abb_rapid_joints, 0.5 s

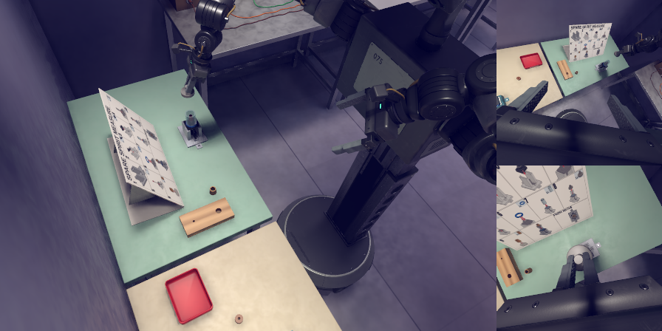R joints 109 62 -119 107 -63 -14 -33, 549 -464 269, 37 -9 -92, -24 -97 0, 14. L joints 126 39 -65 142 -75 15 -4, 390 105 577, 46 -50 -73, -61 -78 16, 110. Torso joints 913. Base. Camera 842 455 1162, -30 -48 -82, -89 46 6
T_ROB_R: MoveAbsJ [109.4,61.7,-119.4,107.0,-63.4,-14.0,-33.2], vmax, fine, tool0;
T_ROB_R: g_MoveTo 14.4;
T_ROB_L: MoveAbsJ [126.1,38.7,-64.6,142.0,-74.6,15.1,-4.2], vmax, fine, tool0;
T_ROB_L: g_MoveTo 110.0;
Set_torso [912.7];
Set_base [0.0,0.0,0.0];

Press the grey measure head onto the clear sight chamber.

T_ROB_R: MoveAbsJ [101.0,61.4,-120.2,104.6,-55.5,-18.6,-36.3], vmax, fine, tool0;
T_ROB_R: g_MoveTo 0.2;
T_ROB_L: MoveAbsJ [126.2,38.6,-64.6,142.0,-74.6,15.1,-4.1], vmax, fine, tool0;
